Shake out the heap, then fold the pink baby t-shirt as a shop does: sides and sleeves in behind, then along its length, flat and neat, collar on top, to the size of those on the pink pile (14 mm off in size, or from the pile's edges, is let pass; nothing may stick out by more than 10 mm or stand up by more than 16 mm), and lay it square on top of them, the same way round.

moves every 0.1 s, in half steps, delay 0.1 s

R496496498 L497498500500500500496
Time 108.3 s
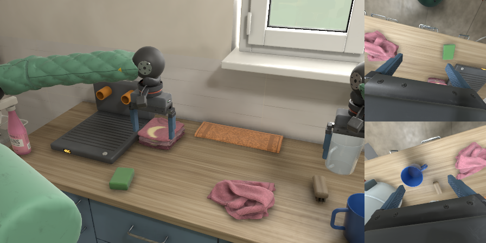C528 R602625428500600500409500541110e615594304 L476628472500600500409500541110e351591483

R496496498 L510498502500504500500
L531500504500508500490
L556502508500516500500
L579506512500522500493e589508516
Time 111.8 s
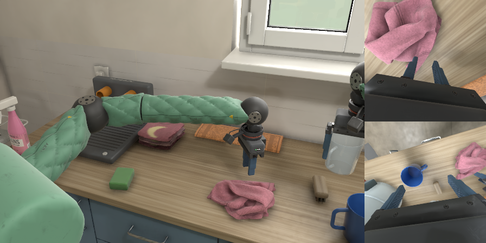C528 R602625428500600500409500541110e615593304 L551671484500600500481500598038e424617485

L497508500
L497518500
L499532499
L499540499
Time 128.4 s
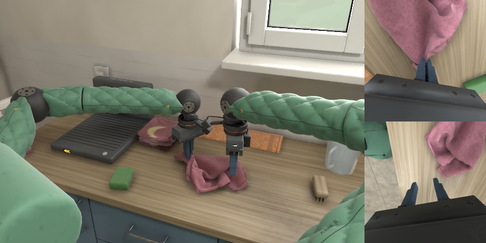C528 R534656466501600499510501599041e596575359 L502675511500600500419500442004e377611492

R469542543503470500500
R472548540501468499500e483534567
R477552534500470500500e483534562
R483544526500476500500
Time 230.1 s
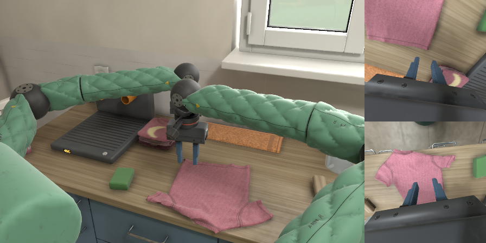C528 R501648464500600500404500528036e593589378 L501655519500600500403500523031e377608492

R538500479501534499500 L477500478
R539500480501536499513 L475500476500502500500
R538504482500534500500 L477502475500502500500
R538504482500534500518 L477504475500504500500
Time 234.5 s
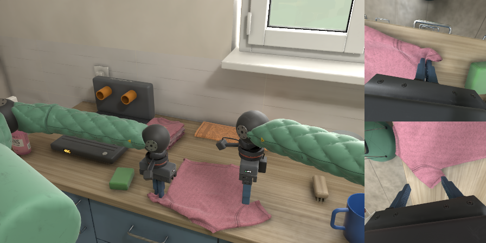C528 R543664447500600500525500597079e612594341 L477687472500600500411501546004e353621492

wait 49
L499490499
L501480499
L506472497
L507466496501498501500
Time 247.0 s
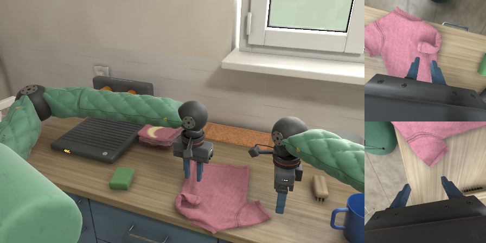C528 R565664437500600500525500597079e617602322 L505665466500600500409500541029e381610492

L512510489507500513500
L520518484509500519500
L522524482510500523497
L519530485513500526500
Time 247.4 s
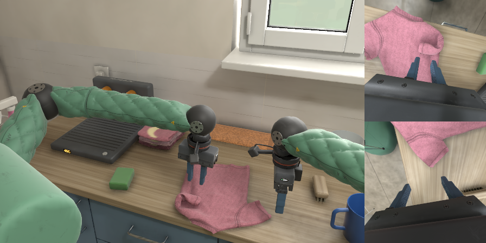C528 R564664437500600500525500597079e617602322 L508668465492600504409491541029e389608491

L512530489513500526500e583490484
L503532492510500523500e569496486
L497534497509500519500
L493536501
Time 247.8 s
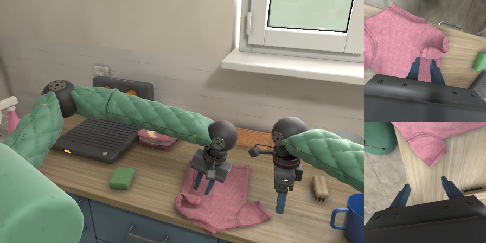C528 R565664437500600500525500597079e617602323 L511675462474596512413471539026e404605488

L491536502503500503500
L489532502
L489522502
L493510501
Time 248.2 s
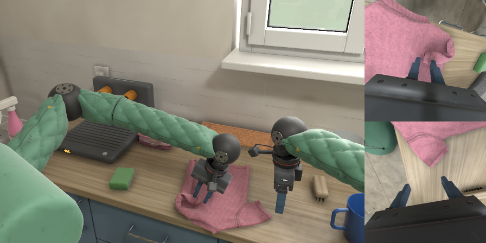C528 R564664437500600500525500597079e617602323 L510683463469594514414466538026e407608488

L496502498
hold
hold
hold
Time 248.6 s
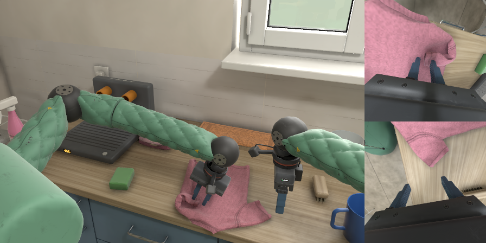C528 R564664437500600500525500597079e617602322 L509685463469594515414466539026e406609489

L497498500500500500497
hold
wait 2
L496496498500500500495
hold
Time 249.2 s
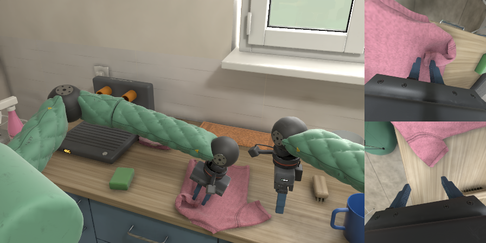C528 R564664437500600500525500597079e617602323 L509685463469594515414466539023e406609489

L496498501500500500495
L496498501
L494498500500500500496
L494496500
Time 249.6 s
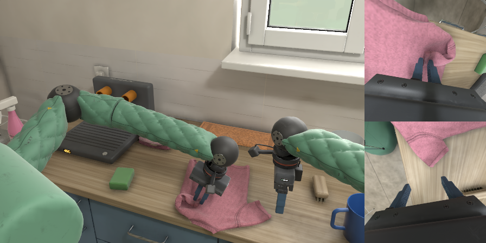C528 R564664437500600500525500597079e617602323 L509685463469594514414466539013e406609489

L494498500500500500497
L494498500
L494498500
hold
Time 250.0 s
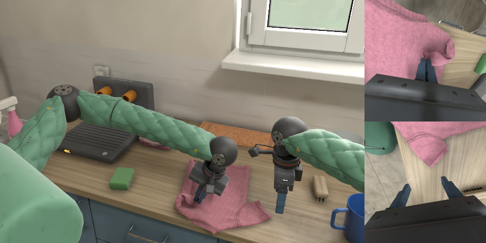C528 R564664437500600500525500597079e617602323 L508685464469594514414466539003e406609489

hold
L497498500
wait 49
L496492498500494497500
L494486497499486496500
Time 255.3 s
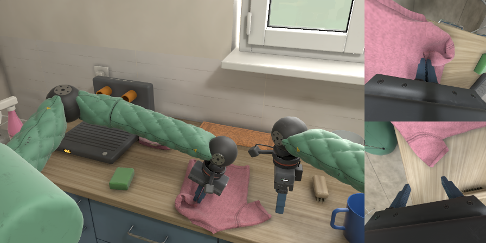C528 R564664437500600500525500597079e617602323 L508685464469594514414466539003e405609489

L492482497499476496500
R494498500 L490478495499468493500
R493498501 L490476495499466493500e486498502
R493498501 L487476495499466493500e483496502
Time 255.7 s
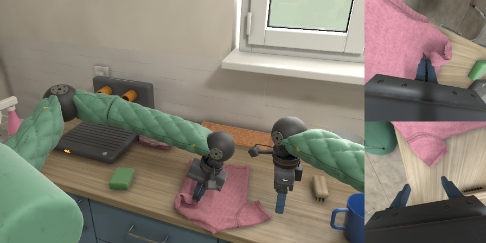C528 R564664437500600500525500597079e617602323 L507682463470595509408469525003e402609489

R493498501 L487478495499466493500e486500502
R493500501 L487480495499464493500e480504505
R491500502 L485482495499466493500e481504504
R490500501 L482482498500466494500e476500503
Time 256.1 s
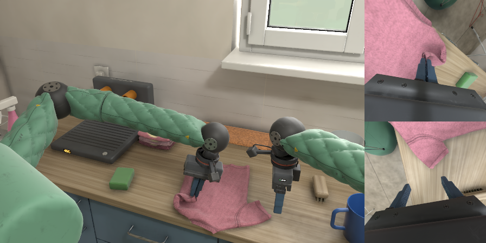C528 R563665438500600500525500597079e617601324 L505678462474597501403474500003e397607490

R487500504 L480482496500466494500
R486500505 L480480496502464496500
R483502505 L478482496502466496500
R483504505 L478482496503466494500
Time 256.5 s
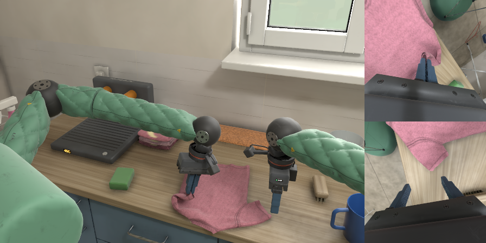C528 R561665439500600500525500597079e617601326 L501675462478597495406478476003e390605490

R479506506 L476484498503464494500
R477506508e493490528 L475484496502464493500
R477506508e492492532 L473488498500466494500
R477504508 L476488498502466496500
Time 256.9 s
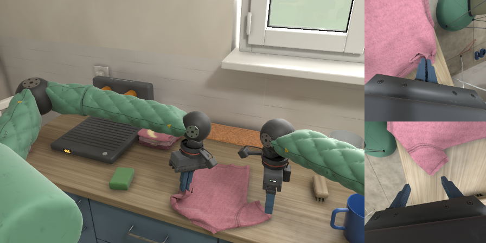C528 R558667440500600500525500597079e616600329 L497672462484598492414482452003e382603490

R480506508 L477492499502464496500e473494498
R480506508 L479492498503464494500
R479506506 L477496499502466496500
R477506508 L476498500500466497500
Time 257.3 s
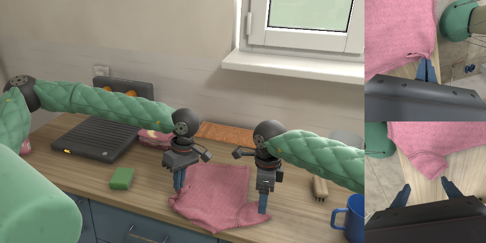C528 R554669442500600500525500597079e615599333 L492671461489599490429486431003e375601489

R474506510 L477498502500466500500
R473506512 L477498499500464500500
R471508510 L477500499500466500500
R471508510e490494539 L477502499500466500500e479498498
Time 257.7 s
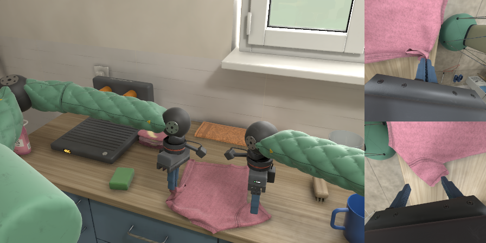C528 R549671444500600500525500597079e614598337 L488671462493599488448486415003e368600489

R470508512 L479502501500464500500
R471508510 L479502501500464500500
R473512509 L479502501500466500500
R474510510 L480502502500466500500
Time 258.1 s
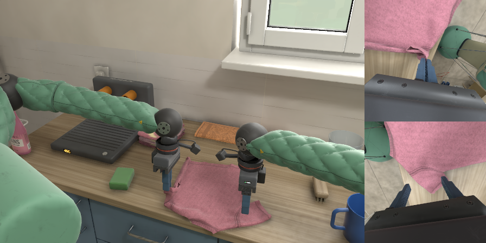C528 R543674447500600500525500597079e612597343 L484672462496599487472486405003e362599488

R476510509 L480502502500466500500
R480510508 L482504501499466499500
R483512505 L482504501499464499500e480500496
R487512504 L483504502500464500500
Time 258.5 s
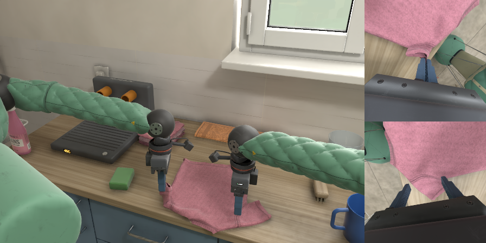C528 R538676449500600500525500597079e611597348 L480673462500599486497486401003e356599487

R489512502 L484504501499466499500
R491514502 L487506501496466498500
R491514502e493504522 L487506501496466498500
R493516501 L487506501496466498500
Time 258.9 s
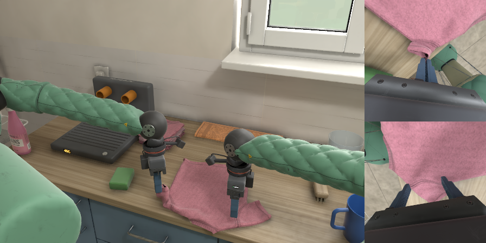C528 R536680450500600500525500597079e610598351 L477675463504599485523484404003e351598485

R493516501 L487508501497464497500
R493518501 L487510501497466497500e486504497
R494518500 L490510501496466498500
R496518498 L490510501496468498500
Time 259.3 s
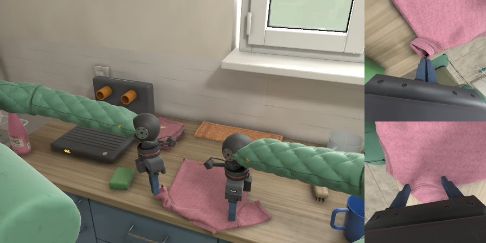C528 R535684451500600500525500597079e610599353 L475677463510598484546481413003e346598484

R497516500 L492510500497472500500
R497510500 L494506500499480499500
L497500500500490500500
L497498500500496500500
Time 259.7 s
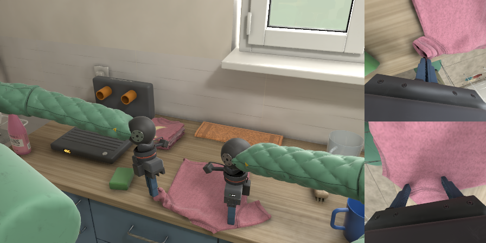C528 R535687451500600500525500597079e610600354 L474679464513598484562479425003e343598484

R499502499
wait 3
L500498497
hold
hold
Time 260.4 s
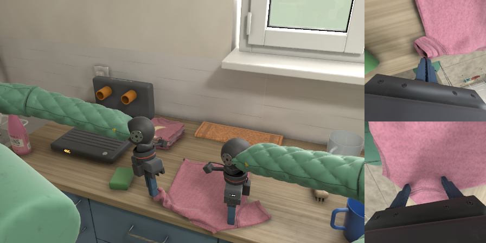C528 R535687451500600500525500597079e610601354 L473679464514598484564479426003e343599484

hold
L494498497499498499500
L490500498499494499500
L485502498499492499500
L482504498499490499500
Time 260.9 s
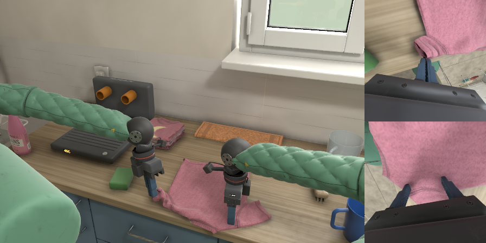C528 R535687451500600500525500597079e610601354 L473680464514598484565478427003e342599483

L479504498497488497500
L479504498497488497500
L478504496497488497500
L480504496497488497500
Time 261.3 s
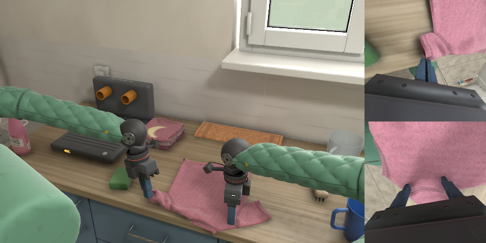C528 R535687451500600500525500597079e610601354 L469681463517597484570476433003e336601482

L485502498499490499500
L487500498499494499500
hold
L497498497500498500500
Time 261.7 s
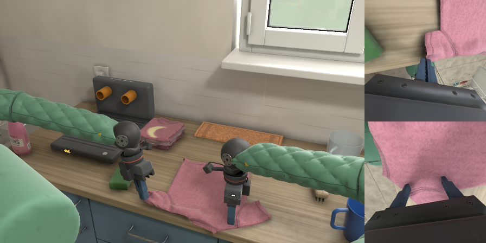C528 R535687451500600500525500597079e610601354 L466682463520597484574474438003e331602481

hold
hold
L499498499
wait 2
L496498498
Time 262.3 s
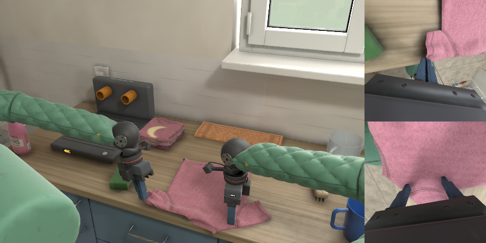C528 R535687451500600500525500597079e610601354 L465682463520597484575474439003e331602481

L493498498
L489498497
L487500495
L487500495e494504500
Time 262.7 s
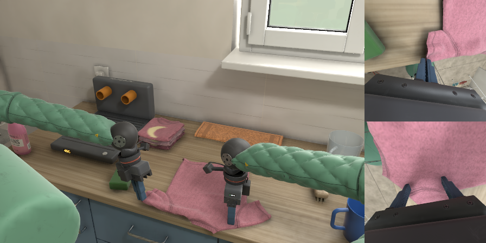C528 R535687451500600500525500597079e610601354 L464682463520597484575474439003e330603480

L486500497e496502498
L489498497
L492498497
L494498497
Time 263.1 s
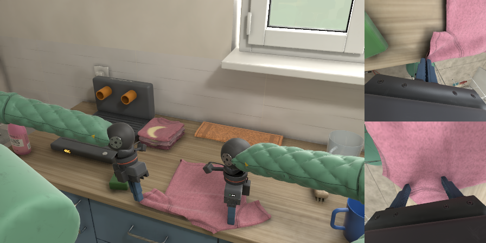C528 R535687451500600500525500597079e610601354 L461683462520597484575474439003e327602479

hold
L499498499
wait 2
L501488501
L504474504
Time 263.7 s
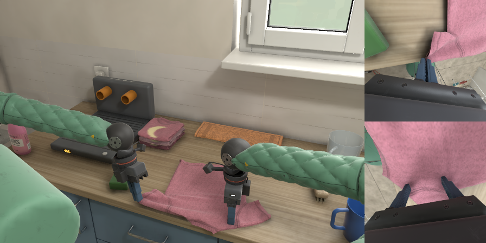C528 R535687451500600500525500597079e610601354 L461683462520597484575474439003e327603479

L510460507
L514454509
L518454513
L519456515e522484504
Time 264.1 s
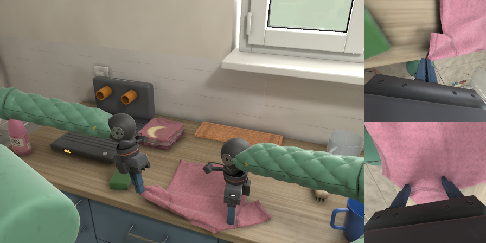C528 R535687451500600500525500597079e610601354 L463675464520597484575474439003e328600479

L523458517e527484505
L528462518e531486507
L530466518e535488508
L532470520
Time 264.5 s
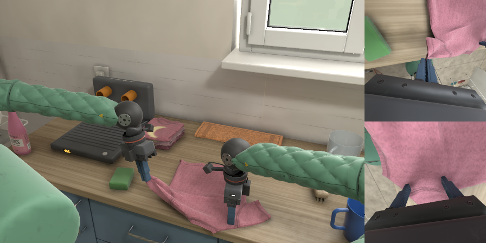C528 R535687451500600500525500597079e610601354 L469667469520597484575474439003e332596479

L537472523
L540474523
L533480518
L525486512
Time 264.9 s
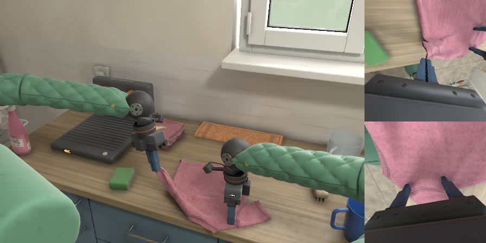C528 R535687451500600500525500597079e610601354 L477661474520597484575474439003e339593481

L512492508
hold
hold
hold
hold
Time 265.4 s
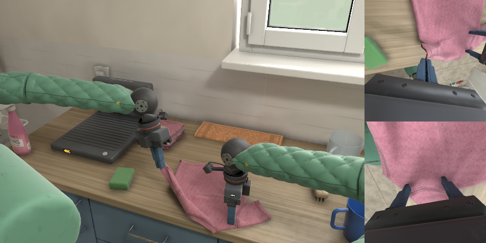C528 R535687451500600500525500597079e610601354 L479660475520597484575474439003e343593481

L494504497
L487510495
L479518495
L473524495
L473528495
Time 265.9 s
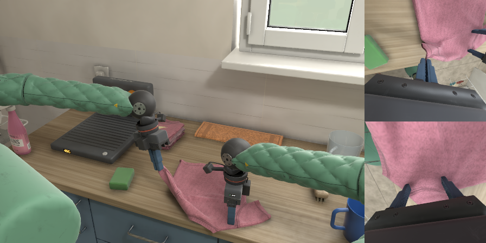C528 R535687451500600500525500597079e610601354 L477663475520597484575474439003e341594481

L476528492e489516502
L478528491e489514502
L479528492e490518504
L478530491e490520504
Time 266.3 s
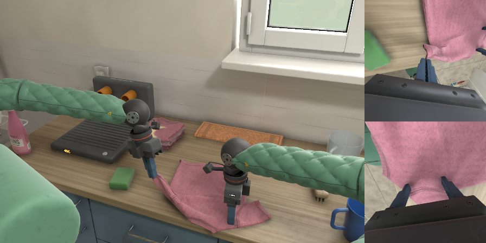C528 R535687451500600500525500597079e610601354 L472669473520597484575474439003e336597481

L481530491
L482530492
L483534491
L487534495
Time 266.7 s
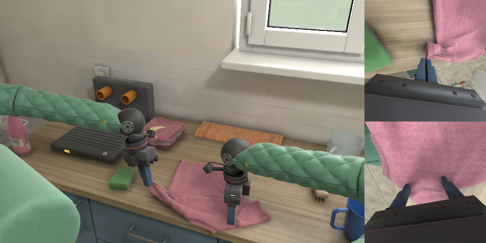C528 R535687451500600500525500597079e610601354 L468676472520597484575474439003e333600481

L492532500
L494526500
L497520500
hold
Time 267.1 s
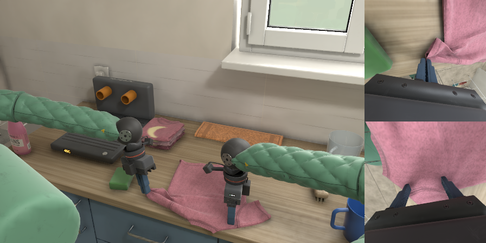C528 R535687451500600500525500597079e610601354 L466683472520597484575474439003e332604482

hold
L500498497
hold
hold
hold
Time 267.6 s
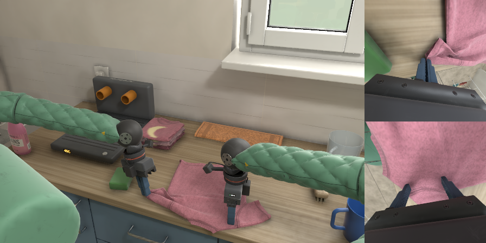C528 R535687451500600500525500597079e610601354 L466685472520597484575474439003e332605482

L503486503
L507474505e513490502
L514462506e518484502
L520454506e522484504
L522448507e525484504
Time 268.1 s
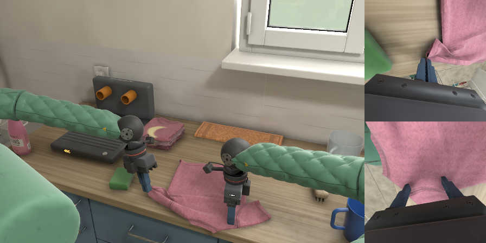C528 R535687451500600500525500597079e610600354 L468681473520597484575474439003e333602482

L521448502e524484502
L520450498e524484502
L521450494e525480501
L525444488
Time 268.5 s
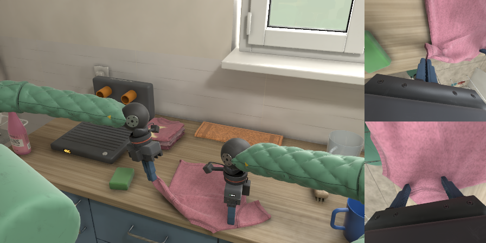C528 R535687451500600500525500597079e610601354 L473671474520597484575474439003e337597481

L525444485
R499502496 L518458487
R496502493 L505476485
R491502481 L487490468
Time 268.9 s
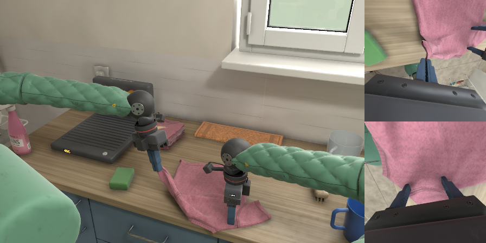C528 R535687451500600500525500597078e610601354 L478660472520597484575474439003e341592480

R486502470 L475496452
R484502468e499502501 L470498446
R490502477e497496503 L469500452
R493502487e498502507 L469512461
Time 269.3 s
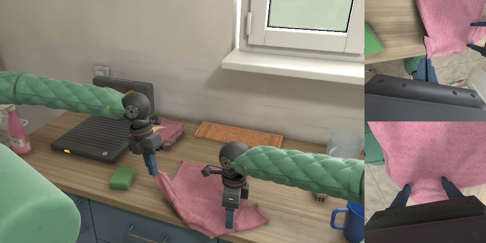C528 R533687446500600500525500597078e611600352 L474659463520597484575474439003e338591479

R496502493 L469526469
L468540480
L468548486e481526504
L473548492e487524504
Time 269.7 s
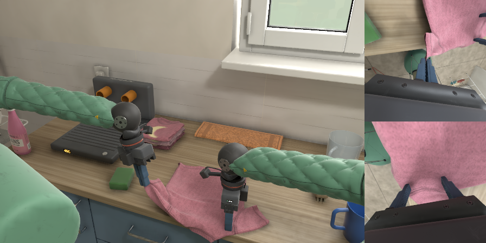C528 R532687445500600500525500597078e611600351 L468665457520597484575474439003e332593478

R499502496 L478546496e490526507
L482548501e494530508
L486544502e498530510
L489540502e498526510
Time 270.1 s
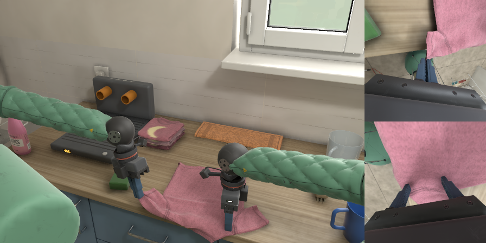C528 R532687445500600500525500597078e611600351 L463675456520597484575474439003e329598478

L491528502e501518507
L494514500
hold
hold
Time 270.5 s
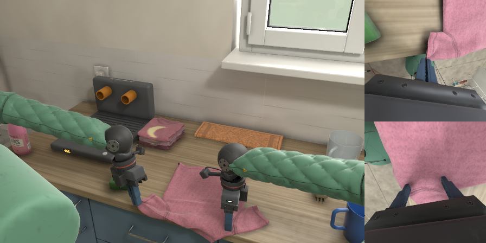C528 R532687445500600500525500597078e611600351 L461682457520597484575474439003e328601479

hold
hold
R499480499
R499458499500498500503
R500442500500496500500
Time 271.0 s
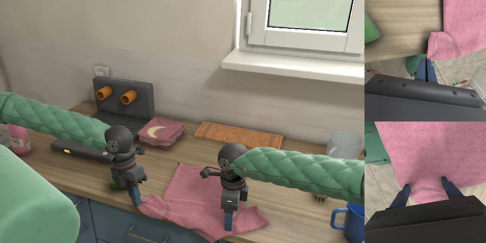C528 R532686445500600500525500597079e611600351 L461682457520597484575474439003e328601479

R500438503500490500505e491480502
R500446511500480500500
R499460517500470500500
R499472525500466500500
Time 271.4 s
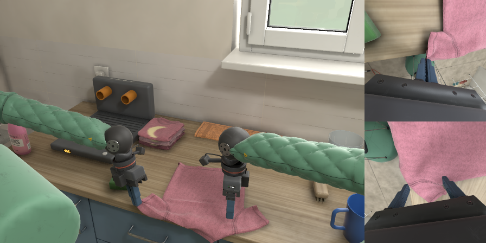C528 R532674446500600500517500599084e610595349 L461682457520597484575474439003e328601479

R499474531500466500505
R496476537500466500500e484496539
R494478541501466499500
R494480544501466499500
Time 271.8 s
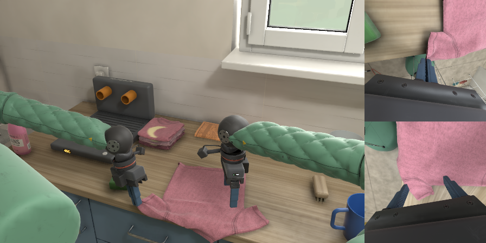C528 R532669453500600500491500600089e608595354 L461682457520597484575474439003e328601479

R494484546500466500504
R495486548500466500500
R493490545500466500503
R493494542500466500500e481506547
